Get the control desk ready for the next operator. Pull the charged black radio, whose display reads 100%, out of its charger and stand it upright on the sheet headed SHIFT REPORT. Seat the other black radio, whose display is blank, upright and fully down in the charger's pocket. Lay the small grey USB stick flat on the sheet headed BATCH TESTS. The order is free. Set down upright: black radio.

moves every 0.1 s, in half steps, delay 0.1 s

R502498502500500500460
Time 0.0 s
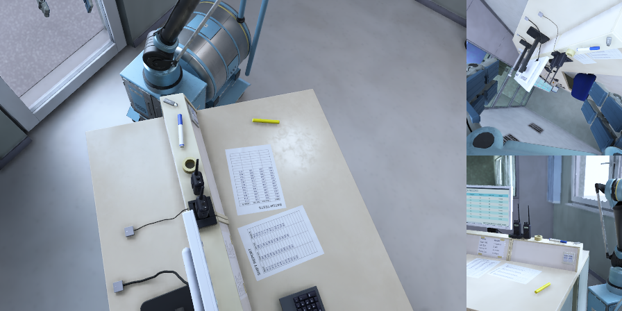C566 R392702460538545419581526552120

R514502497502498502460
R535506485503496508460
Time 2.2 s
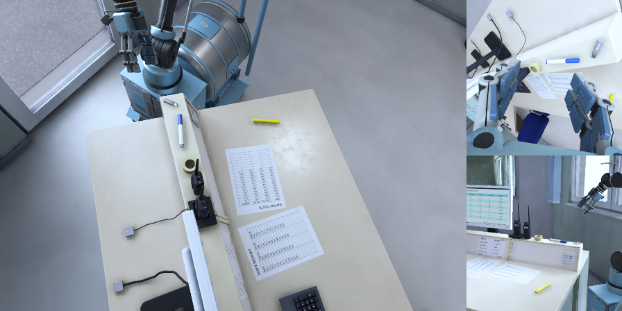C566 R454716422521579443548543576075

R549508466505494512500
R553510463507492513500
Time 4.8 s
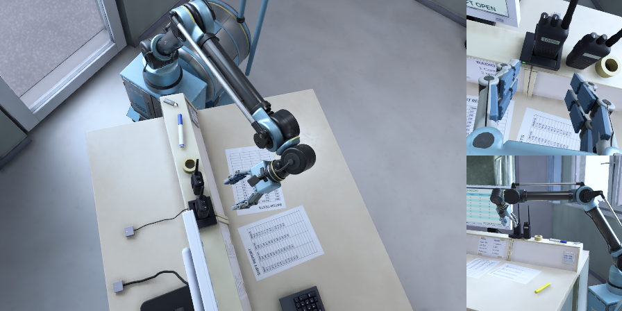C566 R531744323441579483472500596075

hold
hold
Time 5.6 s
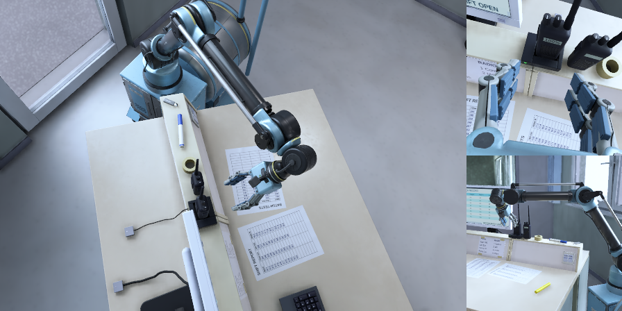C566 R531744323441579482472500596075

hold
hold
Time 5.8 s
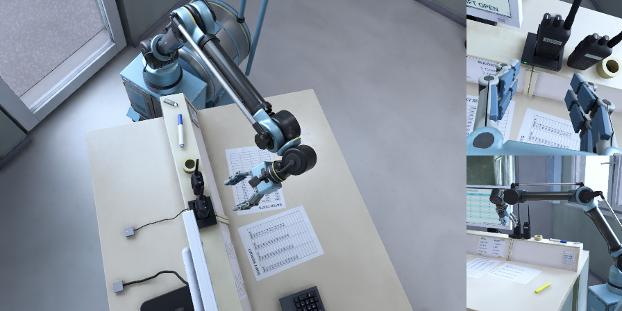C566 R531744324441579482472500596075

R486510499
R468526495
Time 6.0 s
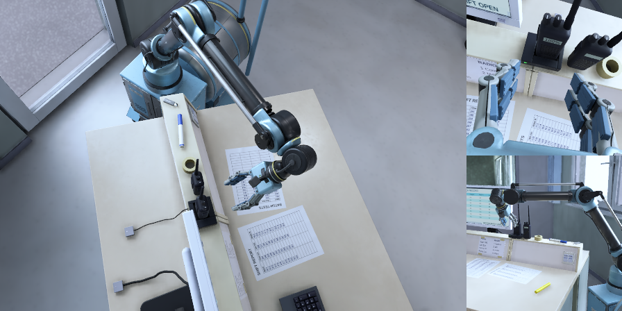C566 R530745323441579482471500596075

R451544490500502500500
R443554487
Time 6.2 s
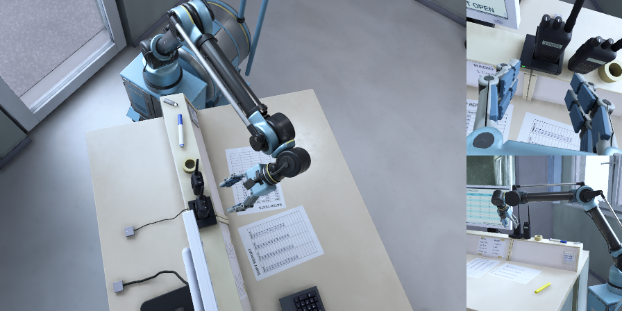C566 R523751322441579483472500596075

R445554487
R455548490
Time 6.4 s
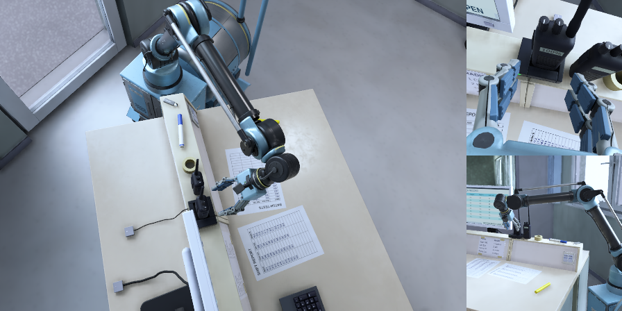C566 R517757320441579483472500596075

R470538493
R478526496
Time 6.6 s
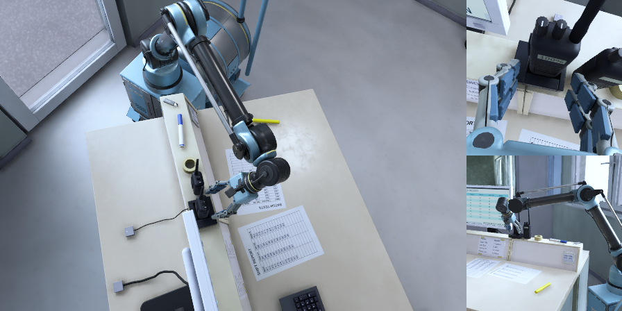C566 R515761319441579483472500596075

R490512499
hold
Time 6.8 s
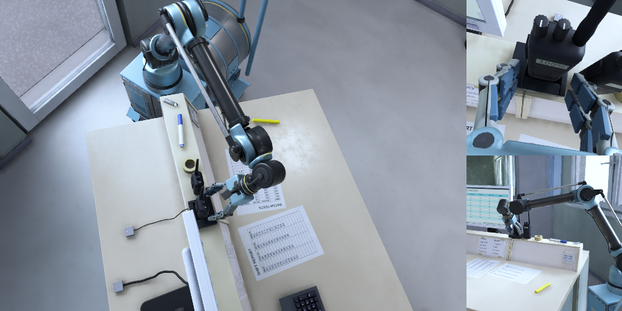C566 R513763319441579483472500596075

hold
R502498502500500500470
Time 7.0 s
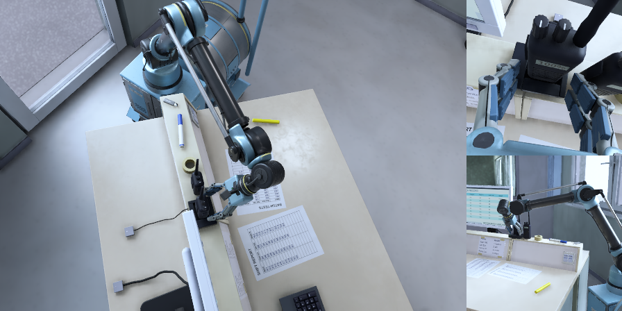C566 R513762319441579483472500596075

hold
hold
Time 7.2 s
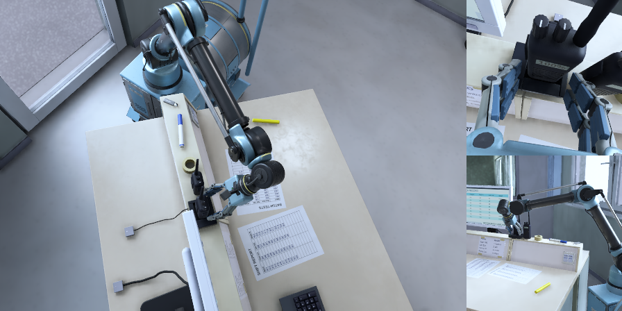C566 R513762319441579483472500596055

R502498502
hold
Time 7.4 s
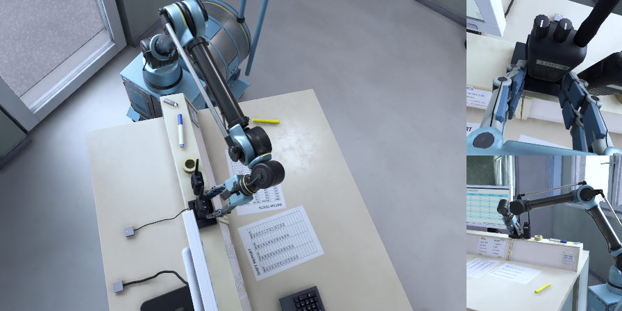C566 R513762319441579483472500596055

hold
R502490502
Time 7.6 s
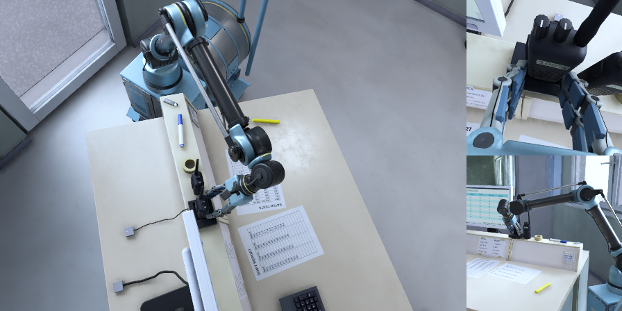C566 R513762319441579483472500596055

R502476502
R502464502
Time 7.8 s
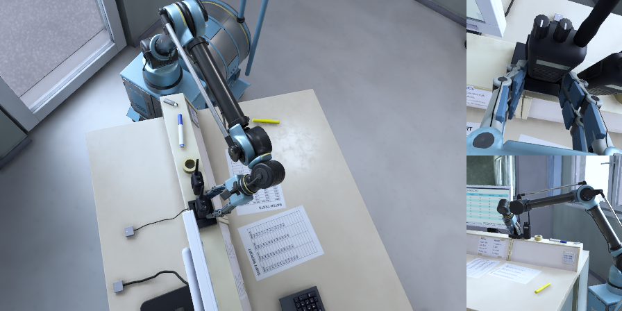C566 R513760319441579483472500596055

R502456502
R502454502
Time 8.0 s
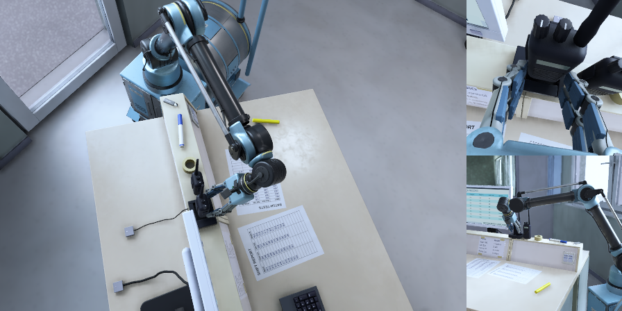C566 R513756319441579483472500596055

R502462502
R502476502
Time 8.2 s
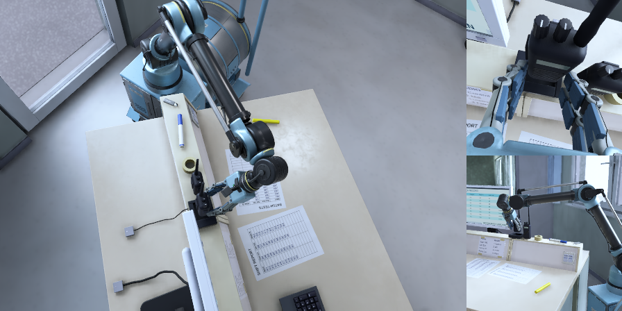C566 R513752319441579483472500596055

hold
R500494502500500502500
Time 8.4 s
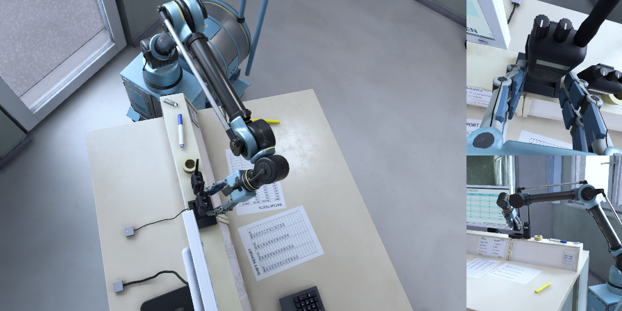C566 R513751319441579483472500596055

hold
R502496502
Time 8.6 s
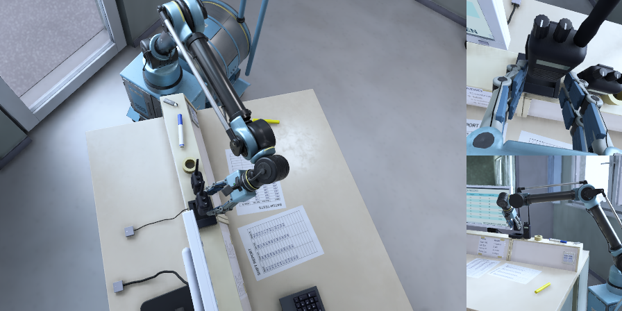C566 R513751319441579483472500596055

R514496501500498502500
R534496501500492502500
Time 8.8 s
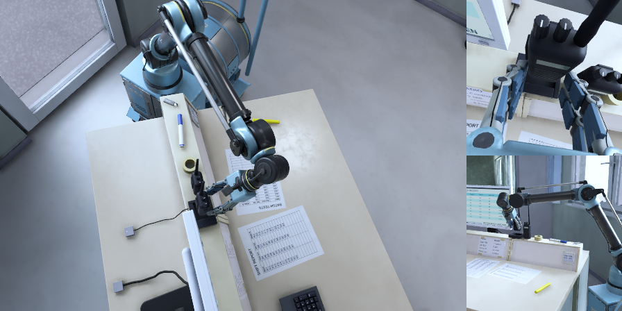C566 R515751319441578482471500596055

R560496499500486502500
R582498499498480500500
